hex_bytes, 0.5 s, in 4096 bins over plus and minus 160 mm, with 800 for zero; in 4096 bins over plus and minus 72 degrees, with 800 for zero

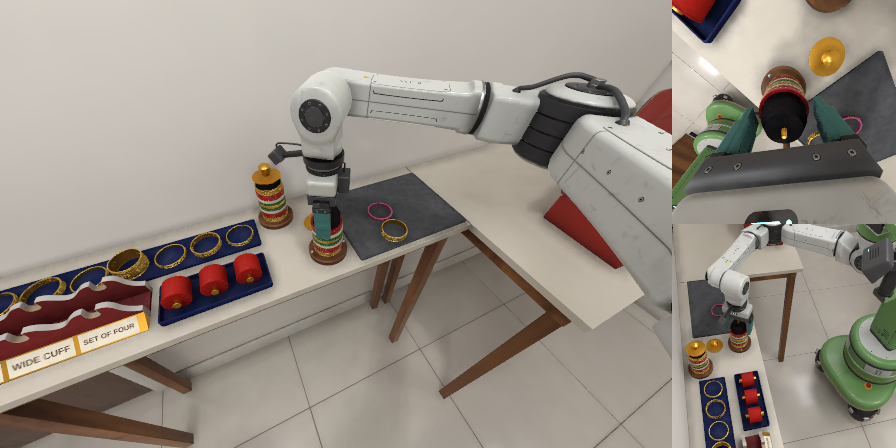R -20 363 373, 0 100 1, 10 -1 99, 78. Base. Camera 1372, 0 72 70, 100 0 0

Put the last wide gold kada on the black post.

57E8367C68007FE82A2B67FF7FC800
